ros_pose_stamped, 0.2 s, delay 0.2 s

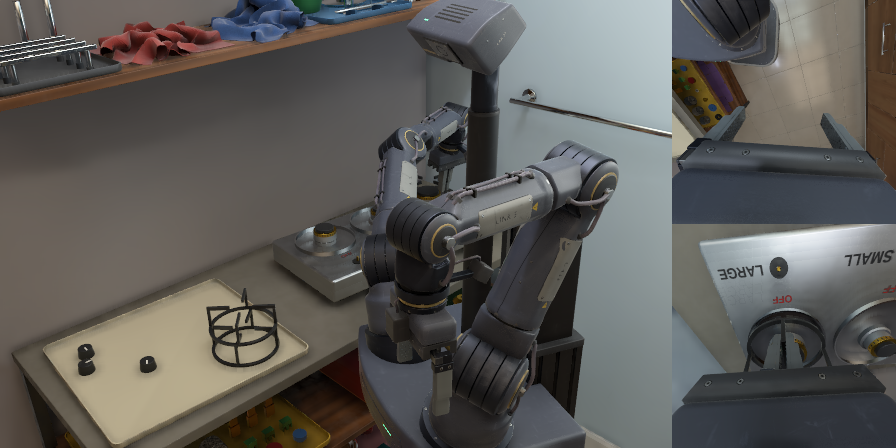R -308 -723 960, 5 -17 -98, 95 30 0, 6. L 216 305 1169, 0 0 -100, 0 100 0, 110. Base. Camera 531 1015 1781, -25 -86 -44, -95 30 -5
right_pose: {position: {x: -0.3084, y: -0.7228, z: 0.9600}, orientation: {x: 0.588, y: 0.804, z: -0.052, w: 0.071}}
right_gripper: {position: 0.0056}
left_pose: {position: {x: 0.2163, y: 0.3054, z: 1.1690}, orientation: {x: 0.000, y: 1.000, z: 0.000, w: 0.000}}
left_gripper: {position: 0.1100}
base: {forward: 0.0000, left: 0.0000, turn_left: 0.000}

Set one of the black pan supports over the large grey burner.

right_pose: {position: {x: -0.3072, y: -0.7223, z: 0.9582}, orientation: {x: 0.588, y: 0.804, z: -0.053, w: 0.074}}
right_gripper: {position: 0.0000}
left_pose: {position: {x: 0.2160, y: 0.3055, z: 1.1690}, orientation: {x: 0.000, y: 1.000, z: 0.000, w: 0.000}}
base: {forward: 0.0001, left: 0.0000, turn_left: 0.000}
